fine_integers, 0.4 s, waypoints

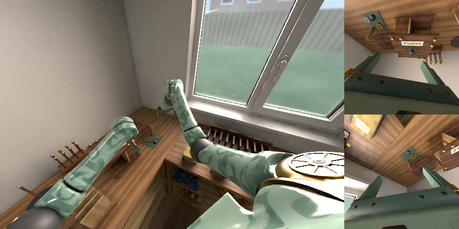R 578 -304 1145, 34 -1 -94, 0 100 -1, 110. L 566 -39 1105, 62 5 -79, -8 100 0, 110. Base. Head -31 37. Camera 98 -44 1563, 68 -41 -61, -52 -86 0
57822,-30396,114464,-45,27968,-104,11000,56634,-3927,110476,-1040,24744,359,11000,0,0,0,-5424,6526

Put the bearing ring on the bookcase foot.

57766,-30456,114478,-43,27962,-99,11000,56579,-3990,110507,-1036,24737,363,11000,3857,-4832,-130,-5425,6526
